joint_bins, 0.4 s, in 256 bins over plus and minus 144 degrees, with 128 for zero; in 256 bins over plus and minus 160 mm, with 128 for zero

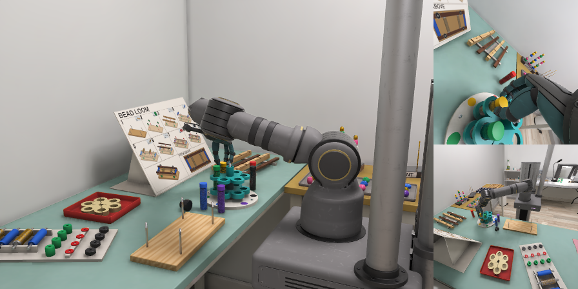R joints -12 72 -77 74 37 61 61, 480 -332 114, 0 0 -100, -32 -95 0, 21, tips 12 22 104, 18 56 105, 3 56 105. Torso joints 538. Base. Camera -102 894 501, 43 -87 -23, -90 -44 -1

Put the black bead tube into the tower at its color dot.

131 124 129 132 128 123 120 111 128 123 128 128 133 128 128 133 128 128 128 128 128
